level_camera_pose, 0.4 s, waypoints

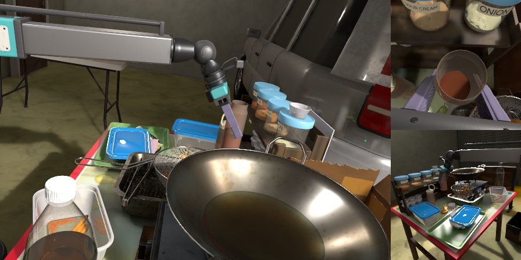R 195 343 882, 56 83 -5, -9 0 -100, 60. Camera 565, 6 38 92, 99 -16 0
R549586471556583495491500400060

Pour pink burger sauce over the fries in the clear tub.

R551567454554584491481501402050
